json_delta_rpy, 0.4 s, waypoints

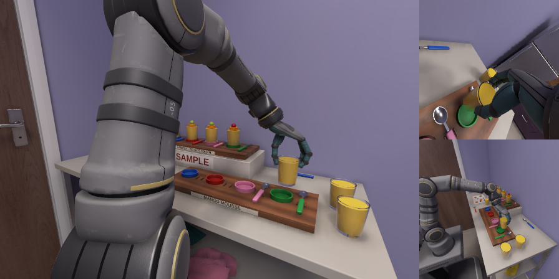R 490 -76 115, 1 0 -100, 32 -95 0, 47, tips 12 10 104, 20 69 105, 5 69 106. Base. Camera -40 -154 283, 83 51 -21, 52 -85 0

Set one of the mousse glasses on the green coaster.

{"arm": {"position": {"x": -23.0, "y": 7.1, "z": -8.0}, "rotation": {"roll": -0.2, "pitch": 0.5, "yaw": -3.5}, "grip": 0.40, "thumb": {"thumb_x": 0.5, "thumb_y": 14.8, "thumb_z": -1.8}, "index": {"index_x": -0.8, "index_y": -6.8, "index_z": 0.2}, "middle": {"middle_x": 0.1, "middle_y": -8.8, "middle_z": -1.4}}}
